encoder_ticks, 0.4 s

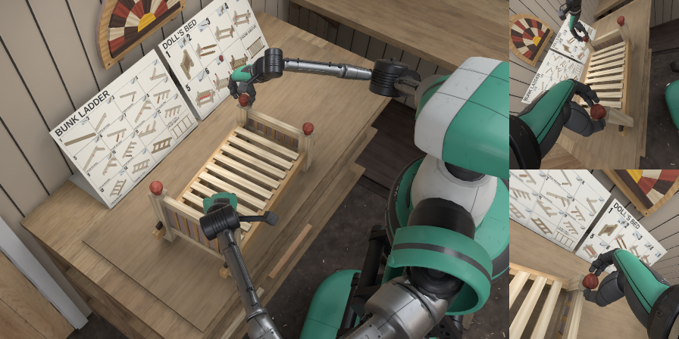R joints 48 43 -39 89 31 -81 48, 593 -306 212, -1 -1 -100, 93 -37 0, 36, tips 15 19 124, 24 70 125, 6 70 125, -10 42 56, -22 41 51. L joints 87 63 -85 111 100 -57 -21, 448 144 278, 1 1 -100, -41 91 1, 36, tips 17 -19 125, 24 -70 126, 6 -70 125, -10 -43 56, -22 -41 51. Torso joints 371. Base. Camera 184 659 1320, 21 -54 -82, -93 -36 0
2595,2542,1599,3064,2398,1131,2592,36,15,19,124,24,70,125,6,70,125,-10,42,56,-22,41,51,3035,2762,1082,3310,3189,1401,1805,36,17,-19,125,24,-70,126,6,-70,125,-10,-43,56,-22,-41,51,371,0,0,2048

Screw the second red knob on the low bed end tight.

2599,2594,1636,2970,2775,1296,1964,39,15,19,124,24,73,125,7,74,125,-10,39,63,-21,39,56,3061,2766,1048,3469,2764,1321,2578,39,15,-19,125,24,-74,126,6,-73,125,-10,-41,65,-21,-40,58,371,0,0,2048
